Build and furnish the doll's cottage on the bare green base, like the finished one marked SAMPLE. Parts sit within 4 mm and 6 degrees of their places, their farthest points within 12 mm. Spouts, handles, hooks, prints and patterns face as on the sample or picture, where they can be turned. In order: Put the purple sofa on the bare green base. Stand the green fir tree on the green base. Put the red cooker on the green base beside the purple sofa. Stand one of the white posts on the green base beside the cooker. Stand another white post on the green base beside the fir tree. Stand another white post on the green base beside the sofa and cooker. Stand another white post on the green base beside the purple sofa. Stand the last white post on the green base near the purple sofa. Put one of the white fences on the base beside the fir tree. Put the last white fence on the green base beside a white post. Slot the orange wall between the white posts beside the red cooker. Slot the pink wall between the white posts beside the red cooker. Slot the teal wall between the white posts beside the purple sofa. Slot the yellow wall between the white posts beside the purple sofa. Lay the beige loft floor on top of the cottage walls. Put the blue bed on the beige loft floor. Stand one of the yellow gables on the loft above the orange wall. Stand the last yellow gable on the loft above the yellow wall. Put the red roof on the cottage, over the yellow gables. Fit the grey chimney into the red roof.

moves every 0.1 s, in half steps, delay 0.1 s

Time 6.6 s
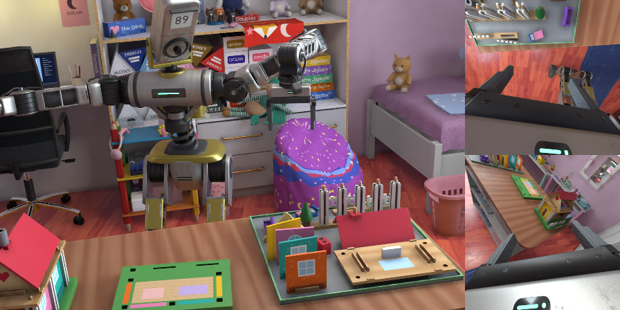C522 R312637614570537438471436429110e314624707 L535638643500600500400500509110e557588711

R500454500e501458497 L500456500e500458500
R500456500e501458497 L500456500e500458500
R500462500e501458497 L500460500e500460500
R500462500e500460500 L500462500e500460500
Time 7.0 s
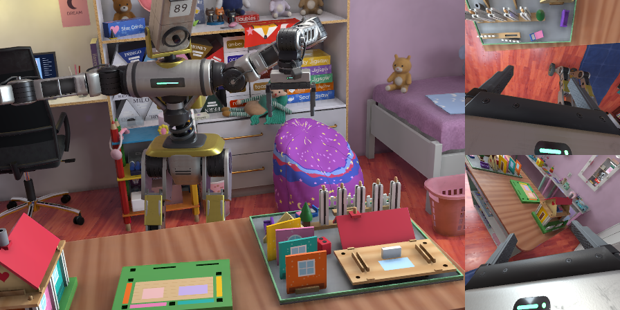C522 R312628614570537438471436429110e314617707 L535629643500600500400500509110e557581711

R500466500e500462500 L500466500e502462499
R500478500e500468500 L500478500e504470500
R500492500
hold
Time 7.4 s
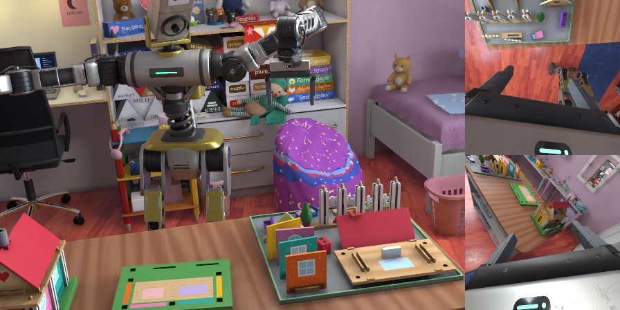C522 R312621614570537438471436429110e314609707 L535622643500600500400500509110e557573711

hold
hold
hold
B500500502
